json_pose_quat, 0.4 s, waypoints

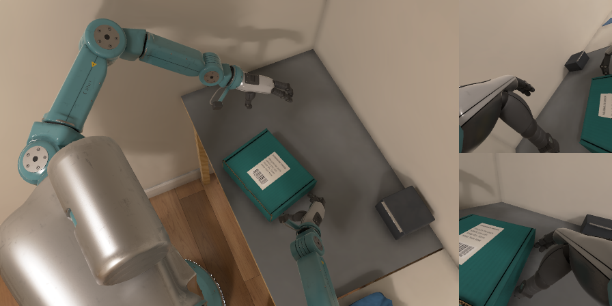R 516 -127 43, 7 57 -82, 99 -13 0, 90, tips 15 -5 124, 21 100 126, 4 99 126. L 626 130 225, 28 -24 -93, -68 64 -37, 96, tips 15 15 121, 21 -109 123, 4 -109 124. Base. Camera 89 -273 1254, 30 32 -90, 73 -68 0
{"right": {"position": [0.516, -0.127, 0.043], "rotation": [0.198, -0.718, -0.628, -0.225], "gripper": 0.090, "thumb": [0.015, -0.005, 0.124], "index": [0.021, 0.100, 0.126], "middle": [0.004, 0.099, 0.126]}, "left": {"position": [0.626, 0.130, 0.225], "rotation": [0.085, -0.390, 0.901, -0.168], "gripper": 0.096, "thumb": [0.015, 0.015, 0.121], "index": [0.021, -0.109, 0.123], "middle": [0.004, -0.109, 0.124]}, "base": [0.000, 0.000, 0.000]}

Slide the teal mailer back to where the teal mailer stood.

{"right": {"position": [0.516, -0.117, 0.039], "rotation": [0.191, -0.721, -0.627, -0.226], "gripper": 0.089, "thumb": [0.015, -0.005, 0.125], "index": [0.021, 0.099, 0.126]}, "left": {"position": [0.646, 0.164, 0.245], "rotation": [0.098, -0.450, 0.867, -0.189], "index": [0.021, -0.109, 0.122], "middle": [0.004, -0.109, 0.123]}, "base": [0.000, 0.000, 0.001]}
